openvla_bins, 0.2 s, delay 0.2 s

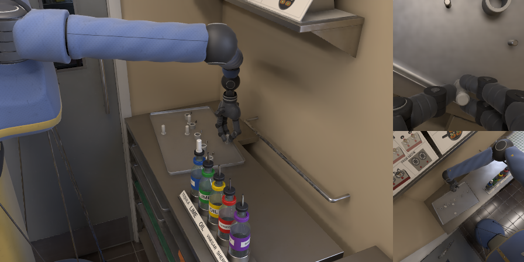R 141 26 1703, 1 87 50, -65 -38 66, 2, tips 0 -13 177, 15 10 178, -15 12 178. Base. Camera 919, 0 -86 -50

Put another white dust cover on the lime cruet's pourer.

127 121 123 128 127 128 0 128 128 128 128 128 128 128 128 128 128 128 128
